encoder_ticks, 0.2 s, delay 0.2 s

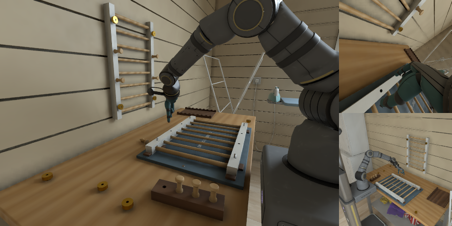R joints -22 39 -41 93 -13 37 71, 544 -163 109, 0 0 -100, 35 -94 0, 45, tips 13 1 105, 12 79 106, 6 37 62. Torso joints 575. Base. Camera 216 474 309, 45 -86 -24, -89 -46 0
1795,2493,1580,3110,1905,2468,2853,45,13,1,105,12,79,106,6,37,62,575,0,0,2048

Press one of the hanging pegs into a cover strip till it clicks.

1876,2433,1701,3126,1847,2358,2541,18,13,19,105,13,61,105,6,37,62,575,0,0,2048
